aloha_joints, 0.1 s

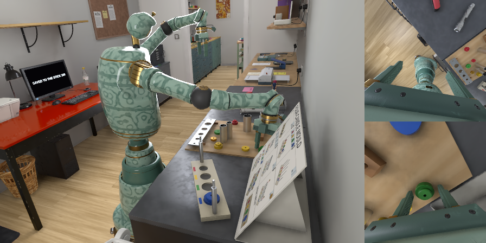R joints 75 51 -70 49 109 -112 7, 522 -532 27, -17 -8 -98, 43 -90 0, 62. L joints 135 24 -102 86 164 -120 101, 474 111 368, 0 0 -100, 0 -100 0, 110. Torso joints 313. Base. Camera -3 -1360 569, 19 90 -38, 97 -24 -8
[2.360, 0.425, -1.777, 1.498, 2.859, -2.088, 1.757, 1.00, 1.315, 0.893, -1.224, 0.855, 1.906, -1.948, 0.124, 0.57, 0.313, 0.000, 0.000, 0.000]

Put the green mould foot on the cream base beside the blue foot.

[2.360, 0.425, -1.777, 1.498, 2.859, -2.088, 1.757, 1.00, 1.314, 0.898, -1.224, 0.864, 1.909, -1.951, 0.129, 0.20, 0.313, 0.000, 0.000, 0.000]
